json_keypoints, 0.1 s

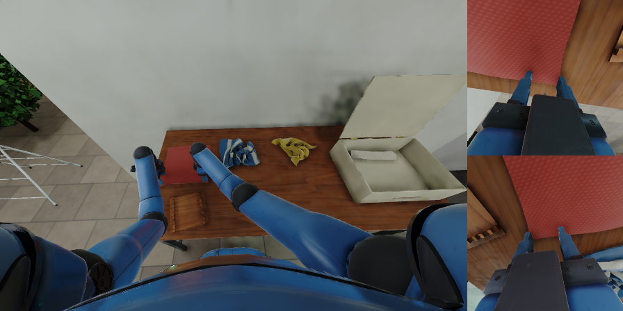R 548 137 29, 0 0 -100, 100 0 0, 52. L 538 379 28, 0 0 -100, -100 0 0, 52. Base. Camera 104 -3 803, 60 -2 -80, -4 -100 0
{"right": {"points": [547.9, 136.9, 149.2, 511.4, 136.4, 29.3, 583.8, 136.7, 29.1]}, "left": {"points": [537.6, 379.6, 147.6, 501.6, 379.0, 27.6, 573.5, 379.3, 27.6]}, "base": [0.0, 0.0, 0.000]}

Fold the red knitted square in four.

{"right": {"points": [546.0, 138.1, 143.4, 509.5, 137.5, 23.6, 581.9, 137.9, 23.3]}, "left": {"points": [537.5, 379.7, 142.0, 501.8, 379.1, 21.9, 573.7, 379.4, 22.0]}, "base": [0.0, 0.1, 0.000]}
